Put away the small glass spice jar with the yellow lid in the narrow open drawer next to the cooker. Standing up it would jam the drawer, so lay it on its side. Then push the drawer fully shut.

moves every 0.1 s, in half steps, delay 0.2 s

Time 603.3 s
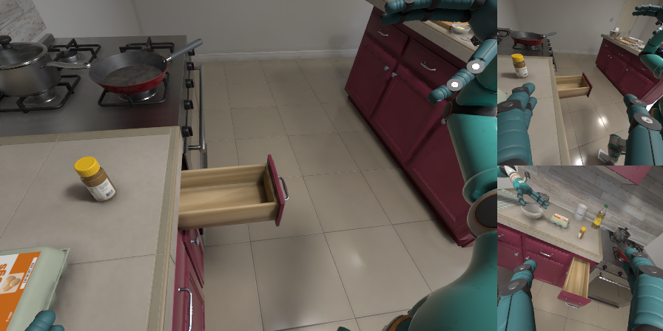C548 R562539342408537489473458587126t500425646i512574647m488574647e635586371 L472571259526535590596486477126t500575645i512426647m488426647e478579140

hold
Re493500502
Re478504508
Re468504511
R500500500e466504511
Re463504511
R499502502t500502500i500498500m500498500e461502510
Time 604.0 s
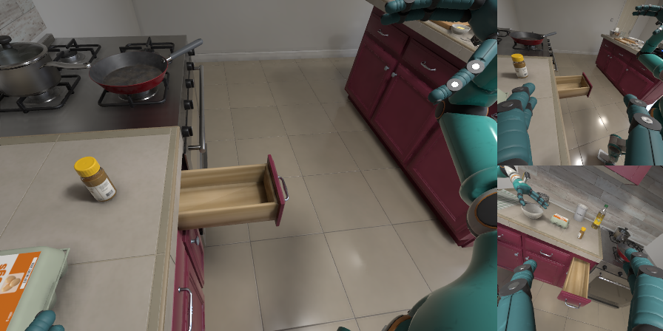C548 R562539342408537489473458587126t500425646i512574647m488574647e629586373 L472571259526535590596486477126t500575645i512426647m488426647e478579140

R479508501496502499500t500511500i500489500m500489500e474508507
R450518499487506497500t500512500i500488500m500488500e485508503
R423530497461516492500t500510499i500489499m500489499
R404536498433526488500t500507499i500490499m500490499
R396538499416534484500t500506500i500489500m500489500
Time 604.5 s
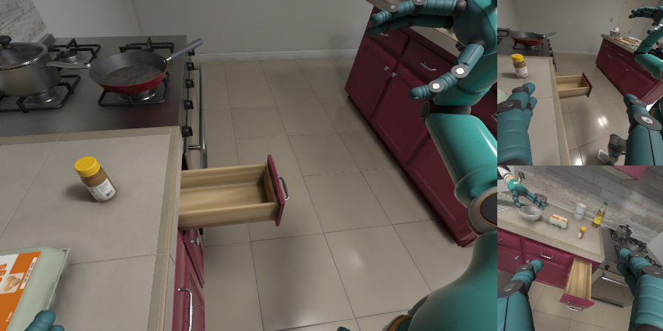C548 R552543341408538489477472593107t500437646i512561647m488561647e623588374 L472571259526535590596486477126t500575645i512426647m488426647e478579140

R396540499408538481500t500506500i500495500m500495500e503472500
R396540499405540481500t500506500i500495500m500495500e493466502
R396538499405542481500t500504500i500499500m500499500e486454502
R399536502408544481500t500505501i500491500m500491500e471454505
R402534501411544480500t500502500i500498500m500498500e443476511
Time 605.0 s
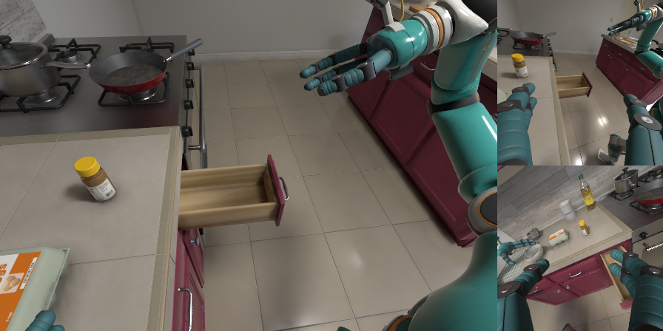C548 R524554341412544486513552584088t500446646i512551646m488551646e623579374 L472571259526535590596486477126t500575645i512426647m488426647e478579140

R400538500409544479500t500502500i500498500m500498500e418502514
R396536499409548479500i500502500m500502500e400512510
R395536501411550478500t500501500
R396536499411550478500
R396538499411552478500
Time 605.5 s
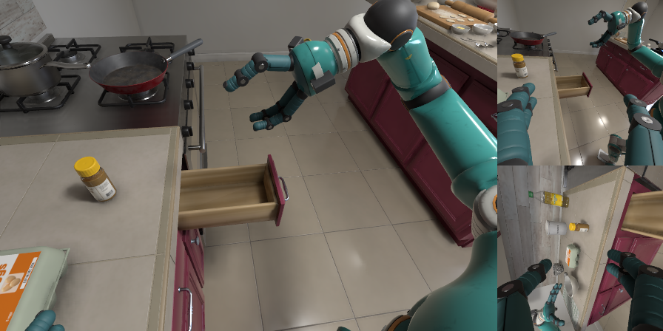C548 R496565340415550484550586507083t500449646i512548647m488548647e601578377 L472571259526535590596486477126t500575645i512426647m488426647e478579140

R396538499413552477500
R396540496415554476500
R397542495415556476500
R397544495417554475500
R398546496423552477500
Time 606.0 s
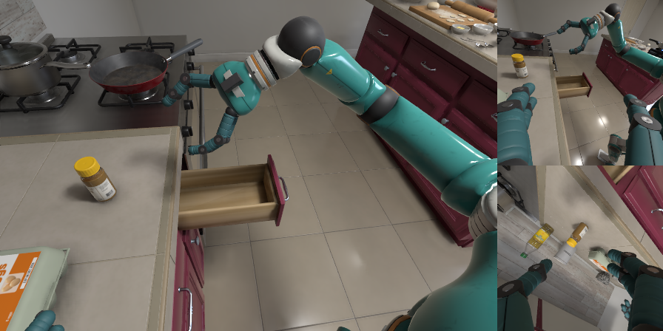C548 R468576339419556482547544423082t500449646i512549647m488549647e574584371 L472571259526535590596486477126t500575645i512426647m488426647e478579140

R411544493444540484500
R428538491469524491500
R458524495487510497500
R484510498
hold
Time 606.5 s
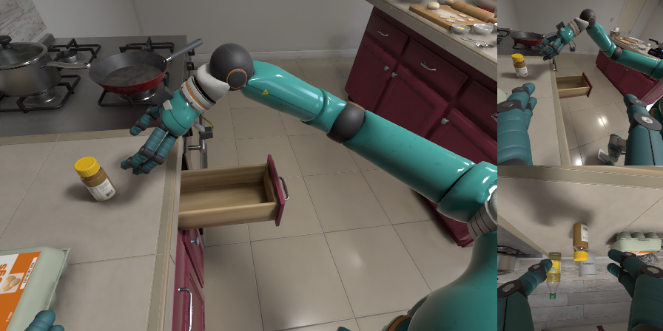C548 R447587337422559481524500403082t500449646i512549647m488549647e557588362 L471571259526535590596486477126t500575645i512426647m488426647e478579140

hold
R481516495t500502500i500498500m500498500
R461534492t500511500i500490500m500490500
R447544486t500512500i500488500m500488500
R443544485i500489500m500489500
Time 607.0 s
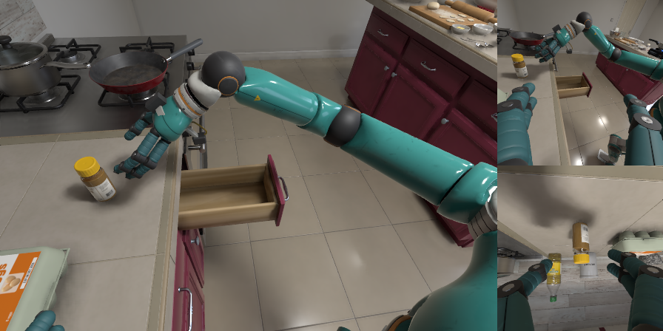C548 R443591336422559481524500403077t500452646i512546647m488546647e554590360 L472571259526535590596486477126t500575645i512426647m488426647e478579140

R443544485t500506500i500495500m500495500
R447540489i500497500m500497500
R458532492t500504499i500496499m500496499
R469522494t500501500i500499500m500499500
R484510495
